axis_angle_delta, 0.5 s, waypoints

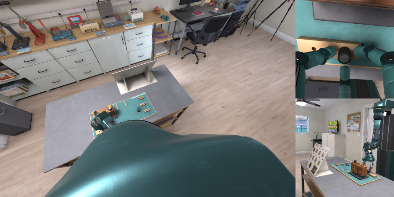R 389 225 58, 0 0 -100, -33 -94 0, 34, tips 0 -25 153, 22 13 152, -22 13 152. Base. Camera 92 -23 858, 46 -18 -87, -35 -94 0

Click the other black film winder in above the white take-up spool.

position: 0.0 0.0 -0.5; rotation: 0.75 -0.63 -0.18 0.2; gripper: 0.6; thumb: 0.0 1.2 0.0; index: -0.8 -0.5 0.0; middle: 0.9 -0.4 0.1
base: 0.0 0.0 0.0
